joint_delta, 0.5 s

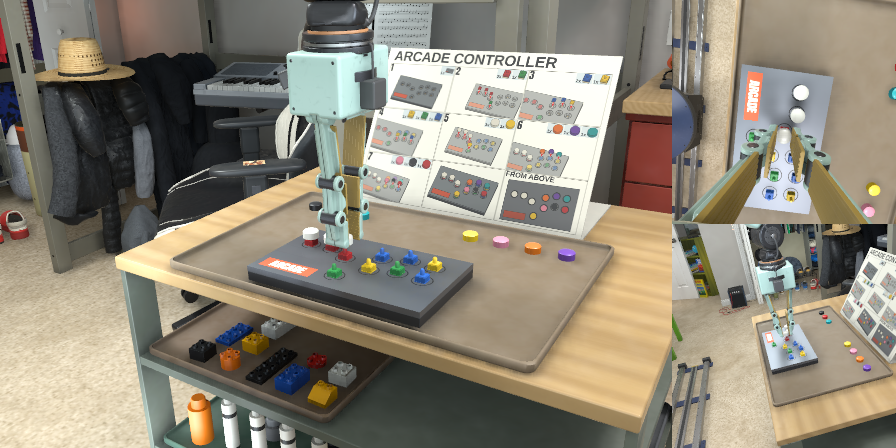R joints -15 48 107 0 25 -75, 755 192 79, 0 0 -100, 100 -1 0, 23. Torso joints 150. Camera 35 -286 418, 77 53 -36, 55 -83 -4

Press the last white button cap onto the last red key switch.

R500511499500489500477
